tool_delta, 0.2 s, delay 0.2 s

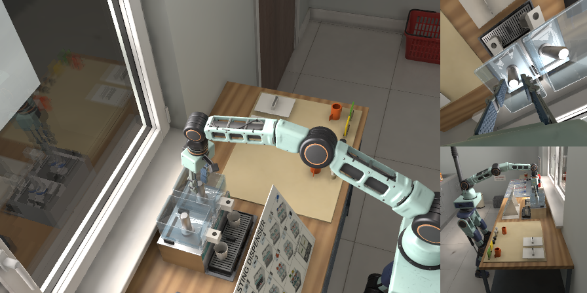R -183 1348 1029, -9 100 4, -61 -3 -80, 40. Base. Camera 1583, -6 75 66, 100 8 0

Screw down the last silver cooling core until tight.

R500501500500500495486 B500500500
